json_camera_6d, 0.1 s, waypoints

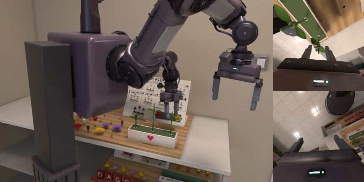R 306 32 699, -3 96 29, -70 -23 68, 110. L 182 122 1133, 5 99 15, 88 -12 47, 46. Base. Camera 622, 3 -96 -29
{"right": {"position": [0.306, 0.032, 0.699], "rotation": [-0.713, 0.182, -0.677, -0.700, -0.229, 0.676], "gripper": 0.110}, "left": {"position": [0.182, 0.122, 1.133], "rotation": [-0.481, -0.104, 0.871, 0.875, -0.116, 0.469], "gripper": 0.046}, "base": [0.000, 0.000, 0.000]}

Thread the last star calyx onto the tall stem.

{"right": {"position": [0.306, 0.032, 0.699], "rotation": [-0.713, 0.183, -0.677, -0.700, -0.228, 0.677], "gripper": 0.110}, "left": {"position": [0.182, 0.107, 1.130], "rotation": [-0.484, -0.104, 0.869, 0.873, -0.118, 0.472], "gripper": 0.046}, "base": [0.000, 0.000, 0.001]}
